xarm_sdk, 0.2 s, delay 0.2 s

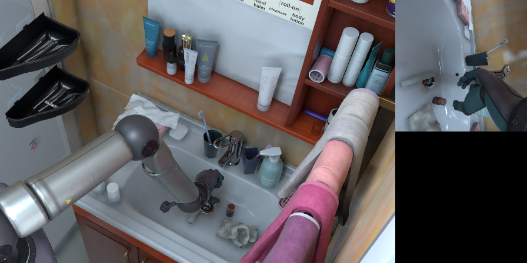R 674 63 132, 48 -24 -84, 47 88 1, 37, tips 14 21 125, 23 73 125, 6 73 126, -10 40 66, -22 39 59. Camera 113 -543 1542, 37 47 -80, 82 -57 4
arm.set_servo_cartesian([674.2, 62.9, 132.5, 179.2, 32.7, 151.8])
arm.set_gripper_position(330)
arm.move_thumb(14.4, 20.8, 124.5)
arm.move_index(23.4, 72.9, 125.2)
arm.move_middle(6.5, 73.3, 125.8)
arm.move_ring(-9.8, 40.2, 65.9)
arm.move_little(-21.6, 38.9, 59.2)

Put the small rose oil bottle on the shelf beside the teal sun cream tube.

arm.set_servo_cartesian([692.9, 44.8, 90.7, 180.0, 35.1, 145.9])
arm.set_gripper_position(332)
arm.move_thumb(14.5, 20.6, 124.5)
arm.move_index(24.2, 73.1, 125.2)
arm.move_middle(6.5, 73.3, 125.7)
arm.move_ring(-9.9, 40.2, 65.4)
arm.move_little(-21.4, 38.8, 59.2)
